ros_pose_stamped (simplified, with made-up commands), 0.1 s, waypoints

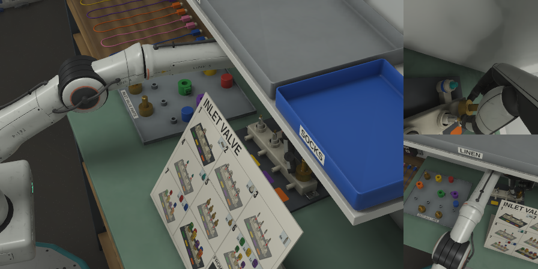R 839 -161 64, -25 -39 -88, 82 -58 2, 19, tips 20 38 177, 22 92 178, 10 64 89, -14 60 80, -31 59 73. Base. Camera 407 -1131 1130, 14 72 -68, 98 -22 -3
pose: {position: {x: 0.8390, y: -0.1610, z: 0.0642}, orientation: {x: 0.863, y: 0.443, z: -0.209, w: 0.121}}
gripper: {position: 0.0189}
thumb: {thumb_x: 0.0200, thumb_y: 0.0381, thumb_z: 0.1769}
index: {index_x: 0.0218, index_y: 0.0923, index_z: 0.1777}
middle: {middle_x: 0.0095, middle_y: 0.0642, middle_z: 0.0888}
ring: {ring_x: -0.0141, ring_y: 0.0603, ring_z: 0.0796}
little: {little_x: -0.0310, little_y: 0.0591, little_z: 0.0725}
base: {forward: 0.0000, left: 0.0000, turn_left: 0.000}

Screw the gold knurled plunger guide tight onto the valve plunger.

pose: {position: {x: 0.8381, y: -0.1605, z: 0.0633}, orientation: {x: 0.762, y: 0.567, z: -0.244, w: 0.196}}
gripper: {position: 0.0234}
thumb: {thumb_x: 0.0201, thumb_y: 0.0340, thumb_z: 0.1769}
index: {index_x: 0.0222, index_y: 0.0964, index_z: 0.1777}
middle: {middle_x: 0.0095, middle_y: 0.0637, middle_z: 0.0907}
ring: {ring_x: -0.0142, ring_y: 0.0598, ring_z: 0.0804}
little: {little_x: -0.0302, little_y: 0.0586, little_z: 0.0731}
base: {forward: 0.0001, left: -0.0004, turn_left: 0.000}
